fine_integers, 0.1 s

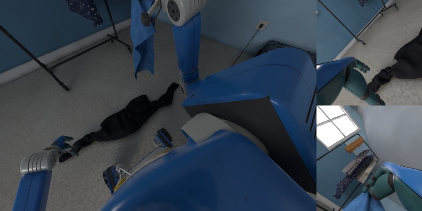R 548 -272 741, 84 0 -54, 54 0 84, 0, tips 7 49 118, 19 35 119, 4 61 124. L 483 269 217, -1 0 -100, -100 -7 1, 92, tips 15 7 124, 21 -99 126, 4 -101 125. Base. Head -37 59. Camera 106 -41 839, 41 -32 -85, -61 -80 0
54810,-27162,74059,16145,16193,8817,0,721,4872,11767,1928,3459,11876,393,6122,12393,48284,26930,21698,22935,-21382,-98,9229,1518,726,12447,2107,-9890,12637,419,-10116,12546,0,0,0,-6498,10216

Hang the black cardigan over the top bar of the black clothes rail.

54803,-27140,74086,16126,16195,8805,0,1843,6617,10870,1756,2424,11264,450,5246,12014,50915,23566,18456,22560,-21781,26,9182,1535,735,12493,2113,-10093,12565,418,-10133,12481,3,4,0,-6498,10216
